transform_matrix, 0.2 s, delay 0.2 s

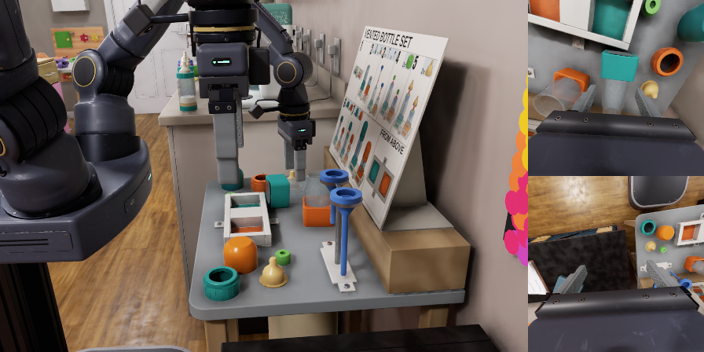R 403 -399 279, 0 0 -100, 0 100 0, 110. L 506 74 81, 0 0 -100, -22 97 0, 72. Base. Camera 440 -873 432, 0 93 -36, 100 -1 -3
right matrix: -1.000 0.000 -0.002 0.403 0.000 1.000 0.002 -0.399 0.002 0.002 -1.000 0.279; gripper: 0.110
left matrix: -0.975 -0.222 0.003 0.506 -0.222 0.975 -0.002 0.074 -0.003 -0.003 -1.000 0.081; gripper: 0.072
base: 0.000 0.000 0.000

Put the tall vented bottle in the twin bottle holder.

right matrix: -1.000 0.000 -0.001 0.403 0.000 1.000 0.001 -0.398 0.001 0.001 -1.000 0.279
left matrix: -0.976 -0.218 -0.002 0.506 -0.218 0.976 0.000 0.075 0.002 0.000 -1.000 0.072
